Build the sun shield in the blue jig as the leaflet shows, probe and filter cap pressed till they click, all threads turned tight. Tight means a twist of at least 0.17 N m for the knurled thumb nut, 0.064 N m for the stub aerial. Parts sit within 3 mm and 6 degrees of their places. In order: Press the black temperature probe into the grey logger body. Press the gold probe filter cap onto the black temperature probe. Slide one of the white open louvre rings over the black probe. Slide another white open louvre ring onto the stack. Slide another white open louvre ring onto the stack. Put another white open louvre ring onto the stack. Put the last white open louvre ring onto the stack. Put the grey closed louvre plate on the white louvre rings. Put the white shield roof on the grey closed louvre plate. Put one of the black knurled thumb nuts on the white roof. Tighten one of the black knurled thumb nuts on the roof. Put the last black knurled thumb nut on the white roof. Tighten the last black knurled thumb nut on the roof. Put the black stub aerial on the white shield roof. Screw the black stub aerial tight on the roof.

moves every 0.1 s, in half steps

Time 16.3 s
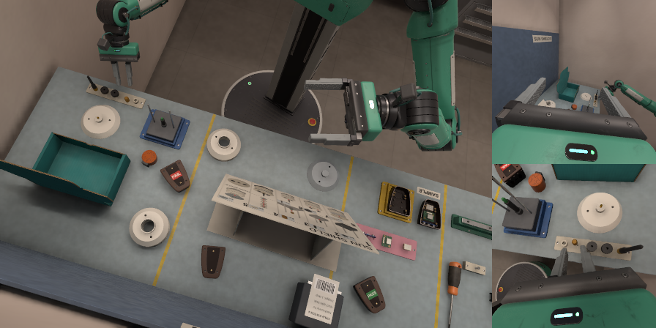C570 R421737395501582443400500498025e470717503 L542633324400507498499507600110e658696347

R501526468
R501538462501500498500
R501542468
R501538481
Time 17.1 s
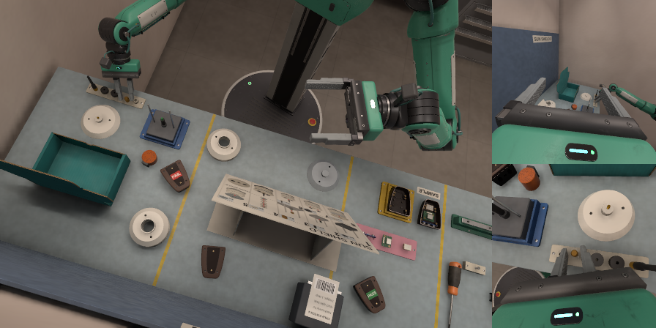C570 R421747388502582442400501498025e472719495 L543633324400507498499507600110e658696347

hold
hold
hold
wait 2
R499480502
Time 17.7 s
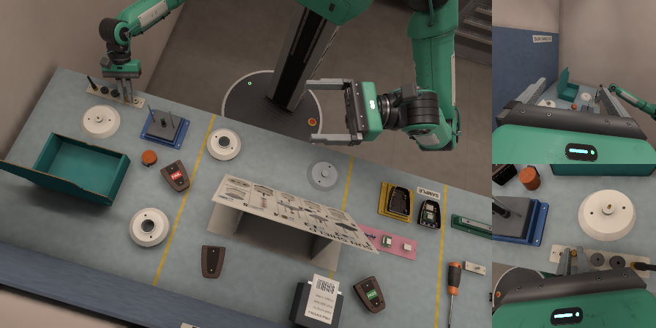C570 R421748388502582442400501497012e472720495 L542633324400507498499507600110e658696347

R501456502
R509436495
R524438491500498500500e490498486
R544450481501496502500e498504480
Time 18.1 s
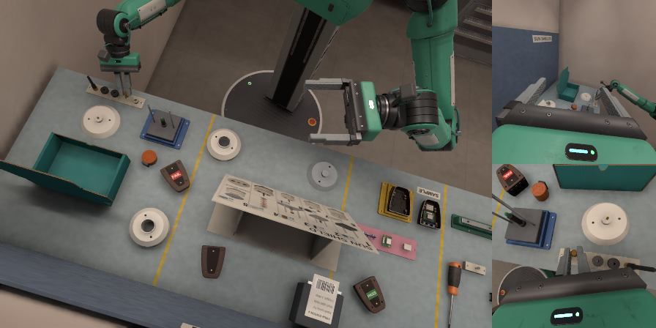C570 R424736386502582443400500497012e469719495 L542633324400507498499507600110e658696347

R560464470500494500500e507508475
R578470459500494500500e513510467
R588470452500494500500e517512460
R590468451500494500500e519514457
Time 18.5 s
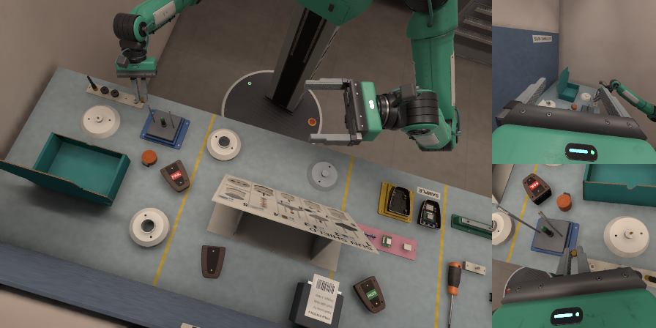C570 R440730377504582443400500493012e472721489 L542633324400507498499507600110e658696347

R587470454500494500500e518512455
R569476463498494501500e514508463
R549482475e511506472
R526490488499498498500
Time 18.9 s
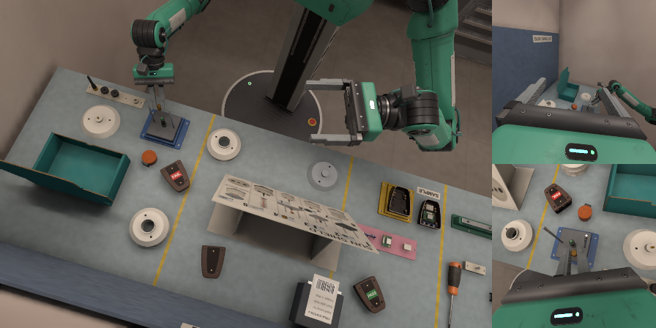C570 R453726370505582443401499490012e475723482 L542633323400507498499507600110e658696347

hold
hold
hold
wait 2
R501500504
